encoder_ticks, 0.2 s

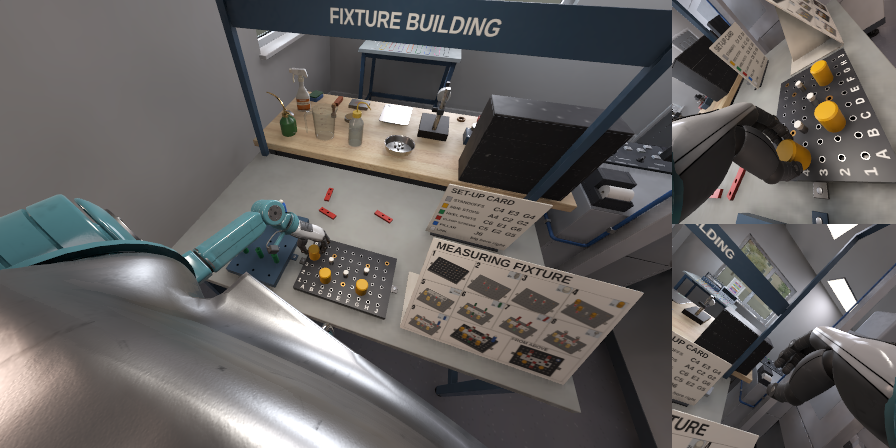R joints 28 52 -20 133 18 -72 46, 499 -276 448, 56 0 -83, 83 0 56, 26, tips 15 26 125, 24 67 125, 6 67 126. L joints -5 32 0 92 60 -61 -52, 368 324 78, 0 0 -100, -71 70 0, 31, tips 16 -23 124, 24 -68 125, 7 -69 126. Torso joints 533. Base. Head 34 52. Camera 80 42 724, 51 35 -79, 56 -83 0
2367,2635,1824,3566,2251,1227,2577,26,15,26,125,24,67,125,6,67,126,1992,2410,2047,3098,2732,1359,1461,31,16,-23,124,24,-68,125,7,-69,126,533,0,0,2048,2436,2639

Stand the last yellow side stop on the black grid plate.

2366,2635,1825,3566,2251,1228,2577,26,15,26,125,24,67,125,6,67,125,1989,2410,2047,3097,2734,1361,1457,16,16,-32,122,24,-64,124,6,-63,124,533,0,0,2048,2436,2639
